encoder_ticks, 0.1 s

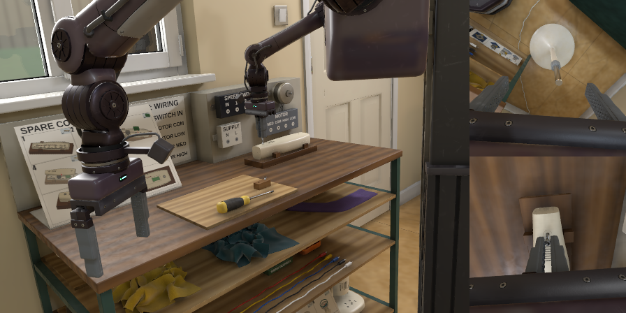R joints 85 71 -109 81 -66 1 41, 447 -486 862, -1 -2 -100, 87 -50 1, 8. L joints -34 102 9 101 -63 5 107, 382 481 913, 0 0 -100, 0 100 0, 110. Torso joints 778. Base. Camera 17 939 1182, 34 -90 -26, -94 -33 -8
3016,2856,803,2968,1293,2059,2510,8,1664,3211,2151,3197,1327,2109,3263,110,778,0,0,2048

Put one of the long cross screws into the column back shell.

3007,2852,802,2962,1303,2060,2510,0,1665,3211,2151,3197,1327,2109,3263,110,778,0,0,2048
